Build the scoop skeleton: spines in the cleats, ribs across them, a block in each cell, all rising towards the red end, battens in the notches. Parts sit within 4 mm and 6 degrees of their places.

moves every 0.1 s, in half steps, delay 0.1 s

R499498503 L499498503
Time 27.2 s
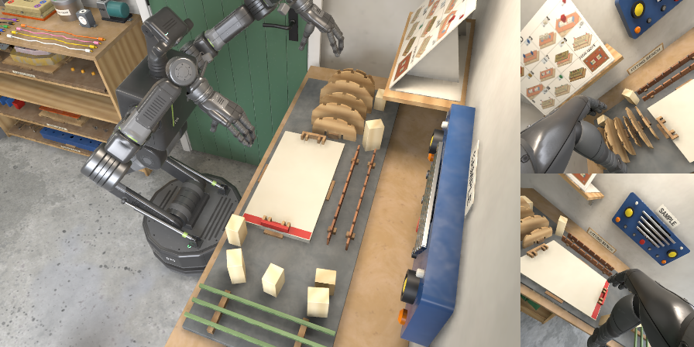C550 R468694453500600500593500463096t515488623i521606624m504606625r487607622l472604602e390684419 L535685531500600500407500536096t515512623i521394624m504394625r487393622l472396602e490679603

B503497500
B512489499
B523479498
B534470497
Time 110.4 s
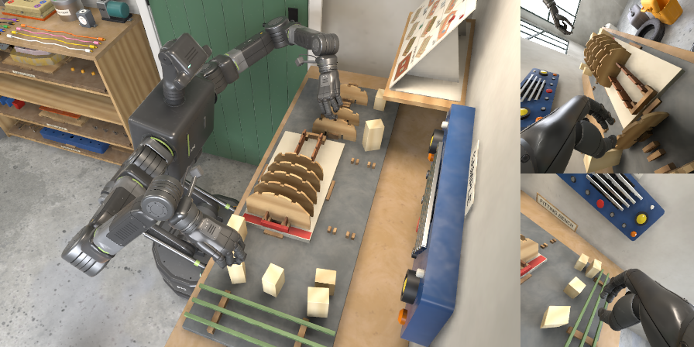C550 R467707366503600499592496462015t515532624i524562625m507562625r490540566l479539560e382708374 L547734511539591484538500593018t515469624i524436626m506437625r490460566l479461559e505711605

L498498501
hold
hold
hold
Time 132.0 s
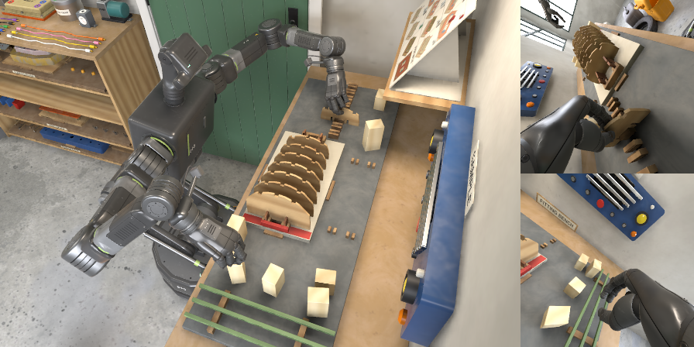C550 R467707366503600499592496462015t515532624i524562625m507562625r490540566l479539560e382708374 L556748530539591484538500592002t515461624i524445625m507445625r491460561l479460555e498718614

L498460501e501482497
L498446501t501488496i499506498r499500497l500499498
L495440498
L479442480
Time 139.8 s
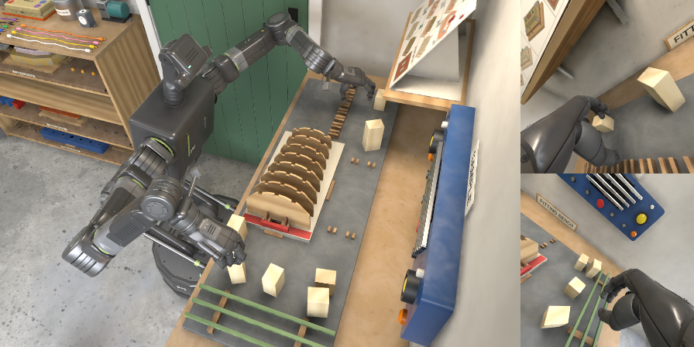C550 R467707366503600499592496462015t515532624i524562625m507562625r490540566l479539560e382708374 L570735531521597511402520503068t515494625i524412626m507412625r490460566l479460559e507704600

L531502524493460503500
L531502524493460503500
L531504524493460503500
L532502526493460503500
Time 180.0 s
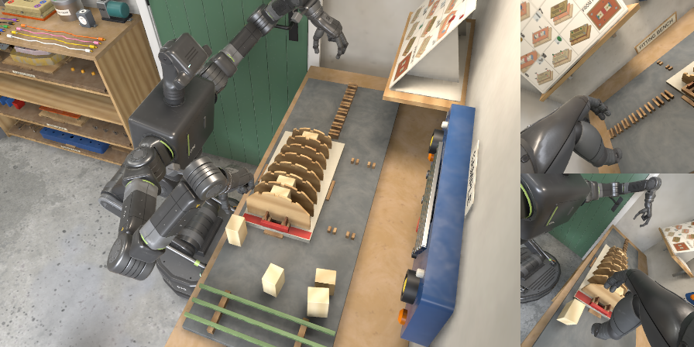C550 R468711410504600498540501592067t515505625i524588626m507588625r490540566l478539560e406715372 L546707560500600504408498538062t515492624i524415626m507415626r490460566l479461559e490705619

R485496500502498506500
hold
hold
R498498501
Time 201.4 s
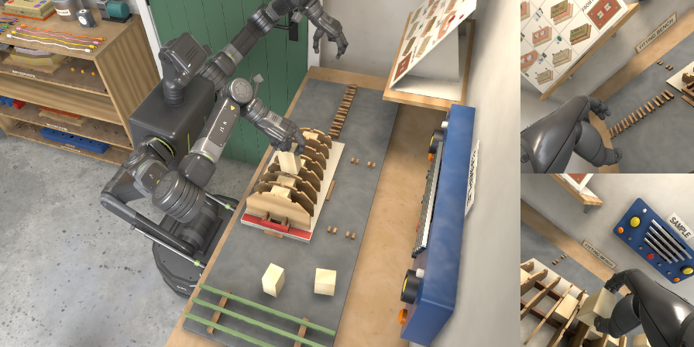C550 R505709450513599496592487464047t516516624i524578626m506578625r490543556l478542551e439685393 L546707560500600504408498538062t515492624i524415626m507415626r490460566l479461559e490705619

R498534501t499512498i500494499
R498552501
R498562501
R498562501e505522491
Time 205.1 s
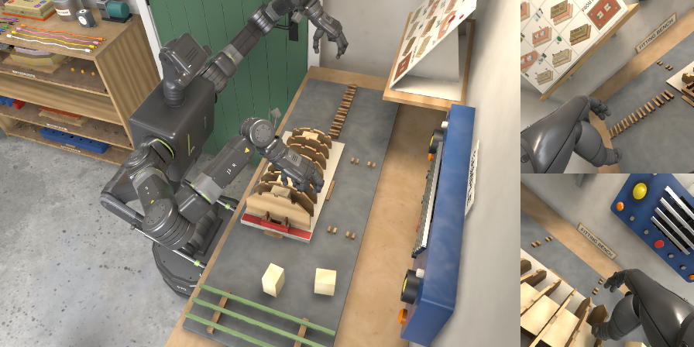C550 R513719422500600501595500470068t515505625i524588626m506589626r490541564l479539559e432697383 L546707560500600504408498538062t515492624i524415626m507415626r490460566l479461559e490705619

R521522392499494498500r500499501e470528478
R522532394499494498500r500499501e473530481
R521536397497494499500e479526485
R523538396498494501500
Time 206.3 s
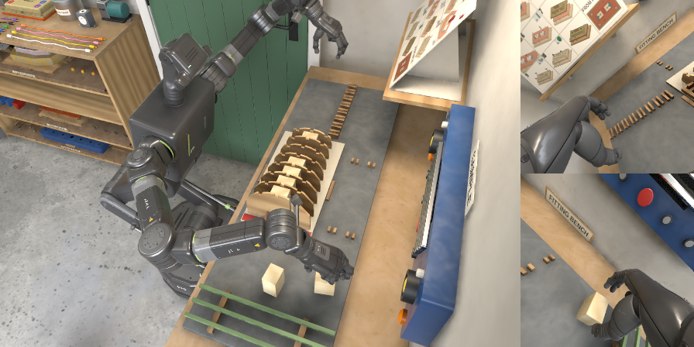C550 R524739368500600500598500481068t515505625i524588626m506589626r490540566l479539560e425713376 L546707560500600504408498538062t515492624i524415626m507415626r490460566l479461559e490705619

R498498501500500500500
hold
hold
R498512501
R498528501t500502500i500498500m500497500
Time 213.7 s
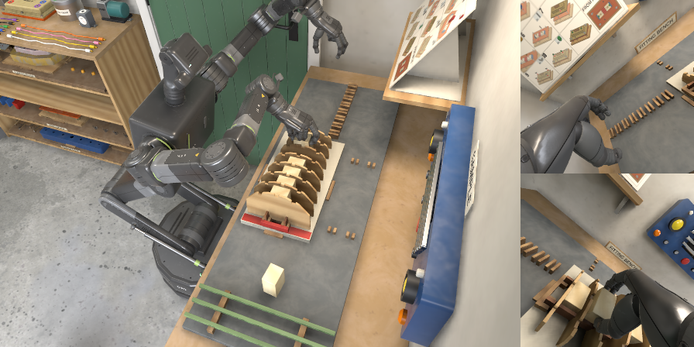C550 R519735483509599495592490463047t515515624i524577626m506577625r490543556l478542551e464688419 L546707560500600504408498538062t515492624i524415626m507415626r490460566l479461559e490705619

R509534494505500513500
R505528496503500507500
R501520497501500504500
hold
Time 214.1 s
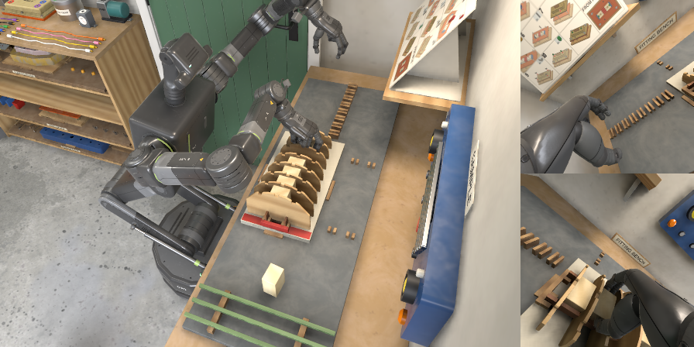C550 R521742483501600499593498463047t515515624i524577626m506577625r490543556l478542551e466693419 L547707560500600504408498538062t515492624i524415626m507415626r490460566l479461559e490705619

R497502499
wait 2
R497498499t501506499i500497499m500497499
Rt501500500i500500501m500499500
R497496499t500499500i500501500m500501500
Rt500499500i500502500m500502500
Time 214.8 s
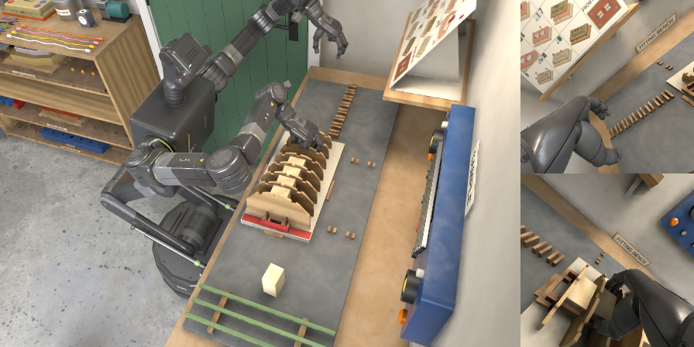C550 R521742483501600499593499463049t515513624i524578626m506578626r490543556l478542551e466694418 L546707560500600504408498538062t515492624i524415626m507415626r490460566l479461559e490705619

R497494499t500498500i500502500m500502500
R497490499t500497500i500503500m500503500
R497470497500498500500t500495500i500506500m500506500r500498503l500499503
R494446491500496500500t500499500i500503500m500503500r500497504
R488430466500488500500t500495500i500506500m500507500r500498507l501498506e471472471
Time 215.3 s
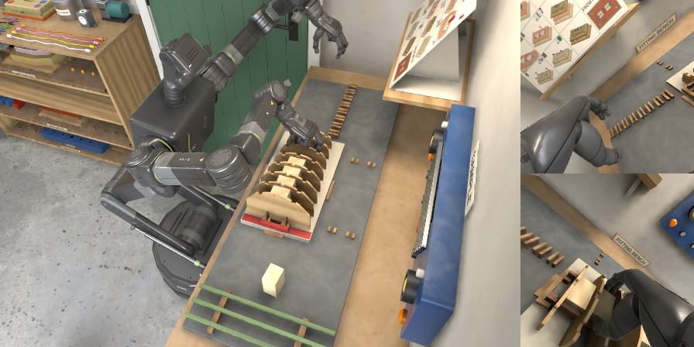C550 R521740483501600499593499464057t515510624i524582626m506582626r490543557l478541551e466693418 L546707560500600504408498538062t515492624i524415626m507415626r490460566l479461559e490705619

R481428437500478500500l500499503e453480437
R474444407500468500500i500504499r500500504l500500503e437498407
R471460389502460499500r500500502l500500502e426524390
R469474381501458502500r500500502e419538390
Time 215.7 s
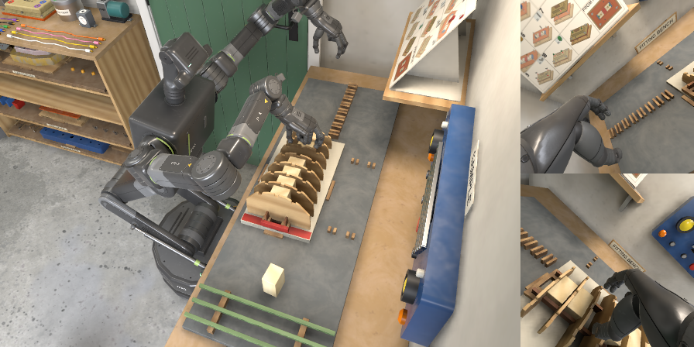C550 R518727472501600498597499476067t515506624i524588626m506588626r490540564l478540557e457689408 L546707560500600504408498538062t515492624i524415626m507415626r490460566l479461559e490705619

R468476383501458502500e416540404
R468474388500458500500r500500501l501500501e413538417
R467474386500456500500e413540427
R468476383500456500500
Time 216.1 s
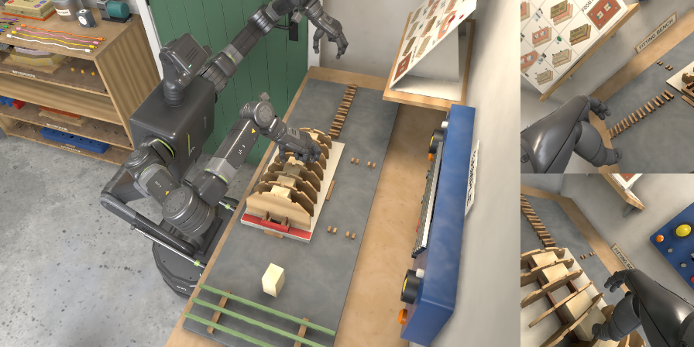C550 R512723449501600500600499505068t515505624i524589625m506589626r490540566l478540558e440697388 L546707560500600504408498538062t515492624i524415626m507415626r490460566l479461559e490705619

R468480382500458500500l500499501
R468488382500458500500
R468494383498458501500
R468504383498456501500
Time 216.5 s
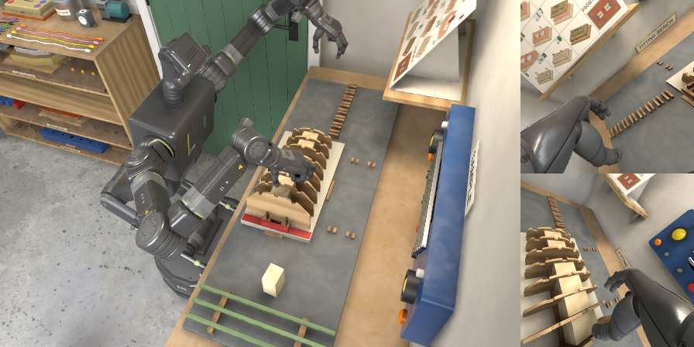C550 R505719427501600500594499533068t515505624i524589625m506589626r490540566l479539560e425705377 L546707560500600504408498538062t515492624i524415626m507415626r490460566l479461559e489705619

R469514385498456501500e458530482
R469526385500458500500e464524486
R469536385500458500500
R468542388500458500500
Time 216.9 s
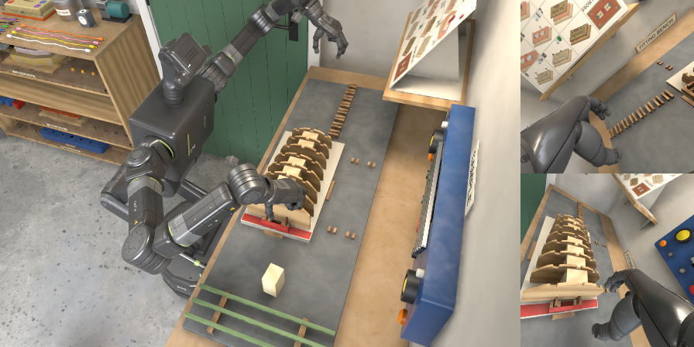C550 R499722404501600500581499559068t515505624i524589625m506589626r490540566l479539560e416712374 L546707560500600504408498538062t515492624i524415626m507415626r490460566l479461559e490705619

R469544390498458501500
R470542393498460501500
R473540401498462501500
R479538426498470501500
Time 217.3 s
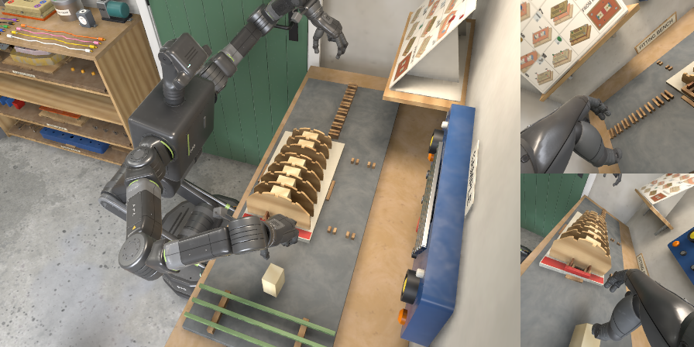C550 R493730382501600501562499579068t515505624i524589625m506589626r490540566l479539560e414716373 L546707560500600504408498538062t515492624i524415626m507415626r490460566l479461559e490705619

R486532454498480501500
R493518477
R497506493
hold
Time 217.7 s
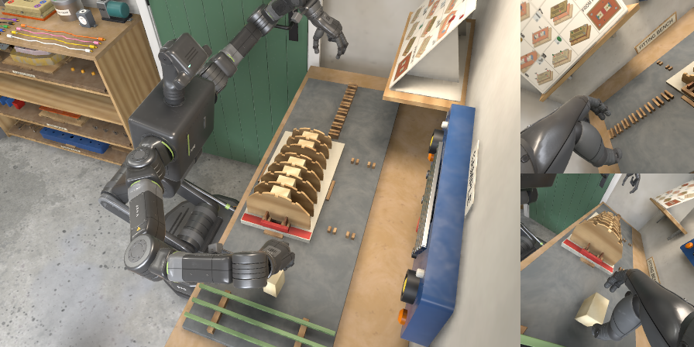C550 R490737371500600500549500587068t515505624i524589625m506589626r490540566l479539560e416718373 L546707560500600504408498538062t515492624i524415626m507415626r490460566l479461559e490705619

hold
hold
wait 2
R499498503
hold
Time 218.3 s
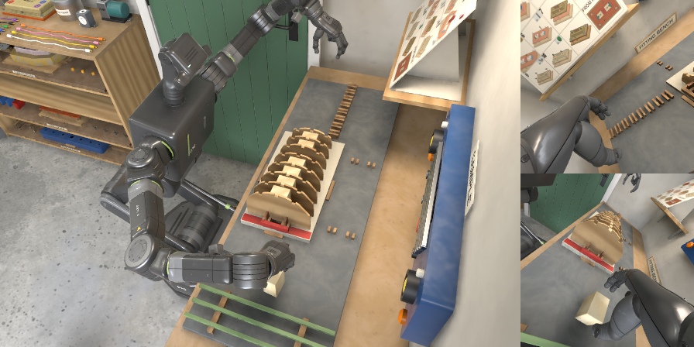C550 R490737371500600500549500587068t515505624i524589625m506589626r490540566l479539560e416718373 L546707560500600504408498538062t515492624i524415626m507415626r490460566l479461559e490705619

R499498503
hold
hold
R498512501e493500499
R498528501t500503500i500496500m500497500
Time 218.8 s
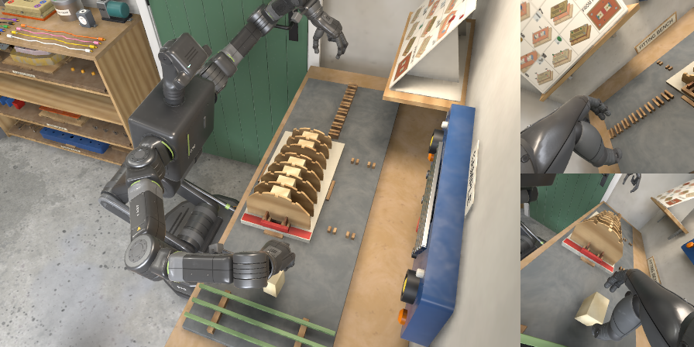C550 R490737371500600500549500587068t515505624i524589625m506589626r490540566l479539560e416718373 L546707560500600504408498538062t515492624i524415626m507415626r490460566l479461559e490705619

R498536501t500505500i500495500m500495500
R498534501t500501500i500499500m500499499
R498520501t500506500i500497500m500498499r500500499l500500499
Rt500502500i500498500m500498500r500500501l501500500
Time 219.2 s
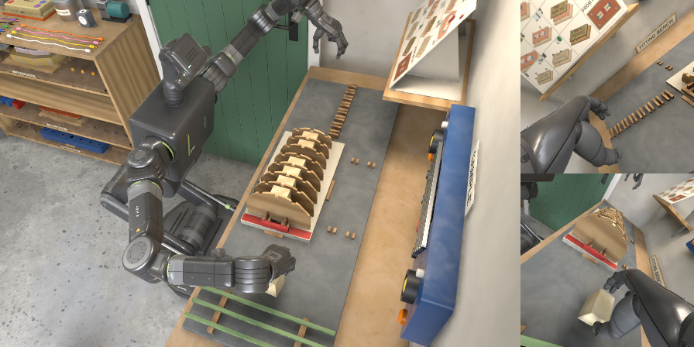C550 R491743371500600500549500587062t515508624i524585625m506585625r490540566l479539560e414720373 L546707560500600504408498538062t515492624i524415626m507415626r490460566l479461559e490705619

Rt500504500i500497500r499500500
Ri500498500r500500501
Rt500505500i500494500m500495500
hold
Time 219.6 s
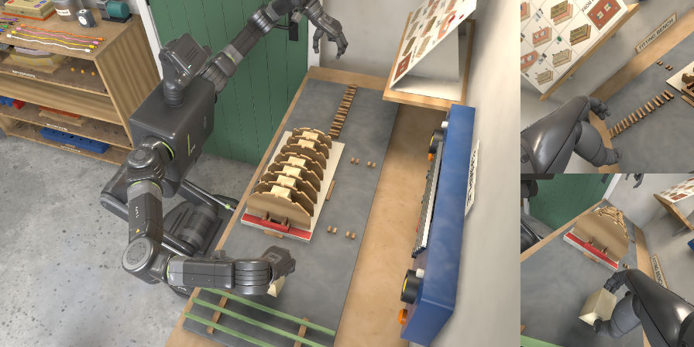C550 R491745371500600500549500587055t515512624i524582625m506583625r490540566l479539560e414721372 L546707560500600504408498538062t515492624i524415626m507415626r490460566l479461559e490705619

Rt500504500i500495500m500495500
Rt500499500i500501500m500495500
Rt501500500i499500500m500499500
Rt501506500i499498500m500499500r500500499l500500499
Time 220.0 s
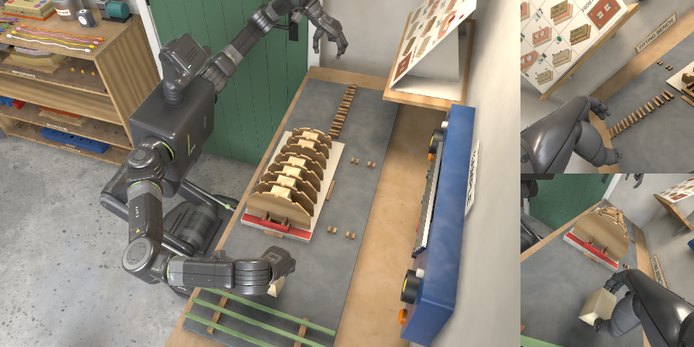C550 R491744371500600500549500587050t515513624i524579625m506578625r490540567l479539560e414721372 L546707560500600504408498538062t515492624i524415626m507415626r490460566l479461559e490705619

Rt500511499i500495500m500498499r500500497l500500498
Rt500513499i500494500m500496499l501500497
Rt500511499m500495499r500500497
R498494501t501512498i499493499m500493498r500500497l501500497
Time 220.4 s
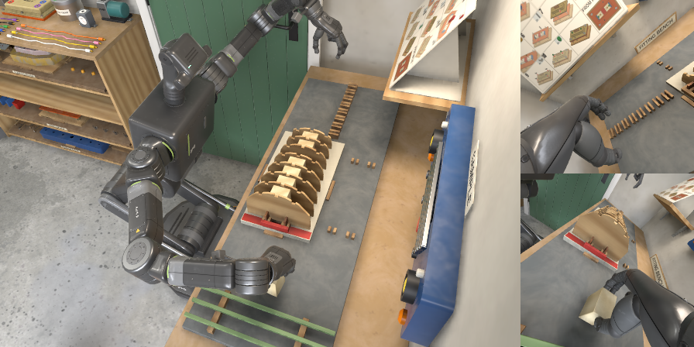C550 R491744371500600500549500587048t515516624i524578626m506579625r490540564l479539557e414721372 L546707560500600504408498538062t515492624i524415626m507415626r490460566l479461559e490705619

R498476505m500493499r500500497
R501454514501504497500r500500497l500500498
R507434538501514497500m500494499r500500497l500500498
R512422562501524497500
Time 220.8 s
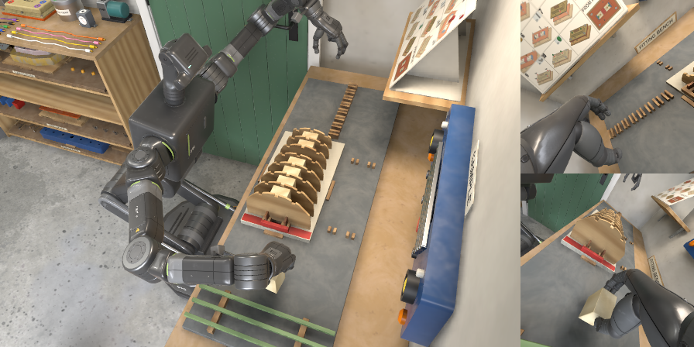C550 R491739373501600500551499586047t515515624i523577625m506578625r491540560l479539554e414720373 L546707560500600504408498538062t515492624i524415626m507415626r490460566l479461559e490705619

R513418576501530497500r500501497l500501498
R516418582501534497500e494468502
R516418584501534497500
R517418586501534497500r499501499l500501499
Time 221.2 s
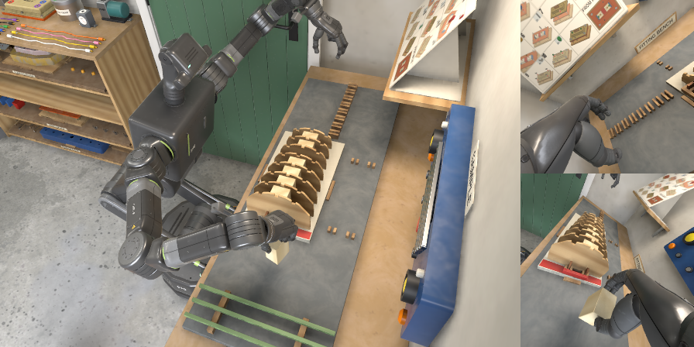C550 R494724387502600500567498574047t515515624i523577625m506578625r491541557l479540552e413715373 L546706560500600504408498538062t515492624i524415626m507415626r490460566l479461559e490705619

R517420586503534497500
R517422586502536495500
R517432590502536495500r500502499l500501499
R517444597501538497500e525454518 Le500500500
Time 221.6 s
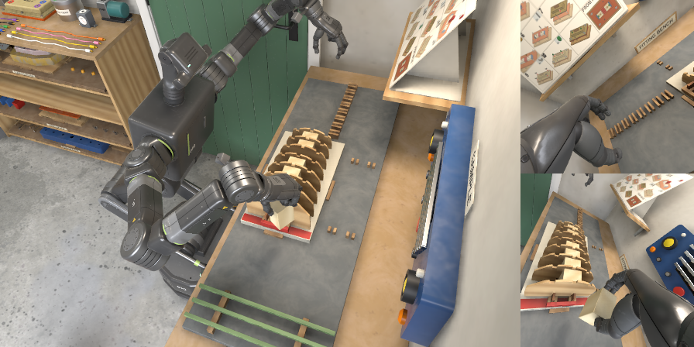C550 R499709404505600500583496556047t515515624i523577625m506578625r490541557l478541551e417708375 L546707560500600504408498538062t515492624i524415626m507415626r490460566l479461559e489705619

R520464598503540497500
R520482598503540497500
R520498598502540495500
R519504600502540495500
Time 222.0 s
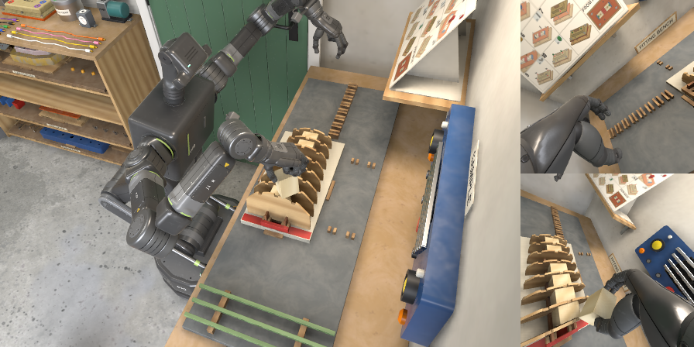C550 R503703423507600500594494532047t515515624i523577625m506578625r490543556l478542551e422700378 L546707560500600504408498538062t515492624i524415626m507415626r490460566l479461559e489705619

R518508598503540497500e545456536
R519510600503540497500
R520514598500540496500
R520516598500540496500
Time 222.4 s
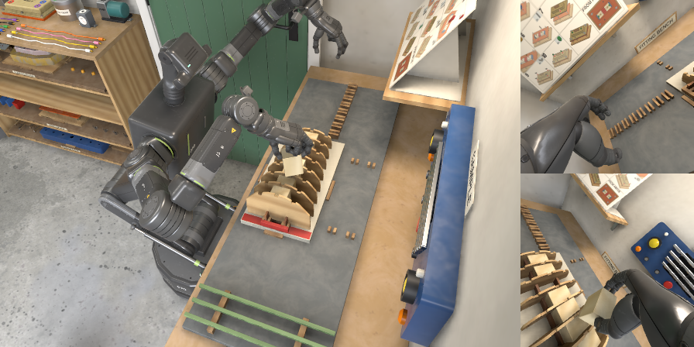C550 R508705443509600499599491506047t515515624i523577625m506578625r490543556l478542551e431692385 L546707560500600504408498538062t515492624i524415626m507415626r490460566l479461559e489705619

R520514598502540495500
R518514598502540495500e565450586
R516516595503540497500e560454590
R515518587503536497500e555460594
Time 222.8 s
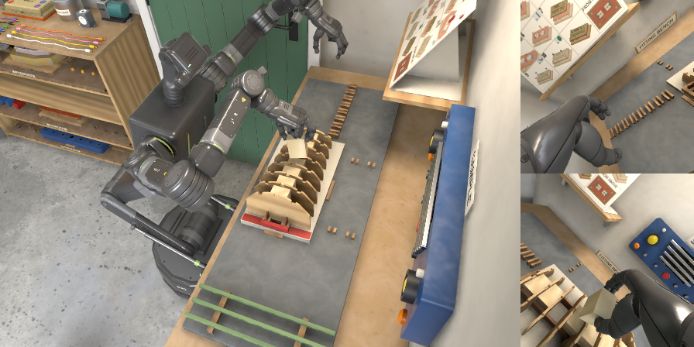C550 R512708462511599496597488479047t515515624i523577625m506578625r490543556l478542551e444683398 L547707560500600504408498538062t515492624i524415626m507415626r490460566l479461559e490705619

R511524560501526497500e542482567
R504532533501514497500e526496537
R501524508e513506512
hold
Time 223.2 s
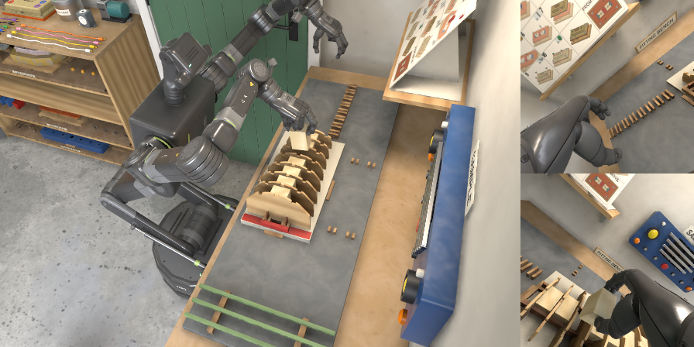C550 R515714473512599495592487464047t515515624i523577625m506578625r490543556l478542551e453678412 L547707560500600504408498538062t515492624i524415626m507415626r490460566l479461559e490705619

R497500499
R496498500500500500500
hold
R497498499500502500500
